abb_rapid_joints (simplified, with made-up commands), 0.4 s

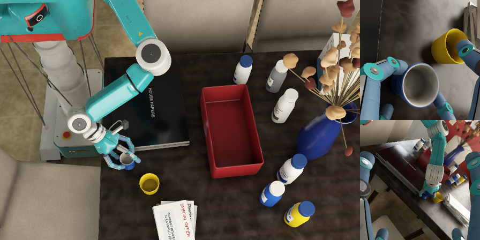R joints 61 56 -47 89 -31 69 -159, 455 -117 312, -28 93 -24, 96 26 -9, 126, tips 0 -73 123, 72 0 123, 0 72 123, -72 0 123. L joints 69 45 -82 93 -138 98 126, 536 317 63, 34 59 -73, 38 62 68, 109, tips 0 61 123, 28 0 123, 0 -61 124, -29 0 124. Torso joints 417. Camera 970 441 1219, -44 5 -90, 6 100 2
T_ROB_R: MoveAbsJ [61.3,55.7,-47.0,88.8,-30.5,69.2,-158.7], v10, fine, tool0;
T_ROB_R: g_MoveTo 126.1;
T_ROB_R: Set_thumb [0.0,-72.5,123.2];
T_ROB_R: Set_index [72.4,0.0,123.3];
T_ROB_R: Set_middle [0.0,72.4,123.3];
T_ROB_R: Set_ring [-72.4,0.0,123.3];
T_ROB_L: MoveAbsJ [68.8,45.1,-82.0,93.5,-138.0,98.0,125.7], v10, fine, tool0;
T_ROB_L: g_MoveTo 109.2;
T_ROB_L: Set_thumb [0.0,61.4,123.4];
T_ROB_L: Set_index [28.3,0.0,123.3];
T_ROB_L: Set_middle [0.0,-61.2,123.6];
T_ROB_L: Set_ring [-28.5,0.0,123.5];
Set_torso [417.3];

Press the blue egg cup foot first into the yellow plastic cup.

T_ROB_L: MoveAbsJ [72.2,49.3,-79.7,94.6,-135.4,97.4,119.9], v150, fine, tool0;
T_ROB_L: g_MoveTo 109.3;
T_ROB_L: Set_thumb [0.0,61.2,123.5];
T_ROB_L: Set_index [12.3,0.0,117.7];
T_ROB_L: Set_middle [0.0,-61.0,123.7];
T_ROB_L: Set_ring [-12.4,0.0,117.9];
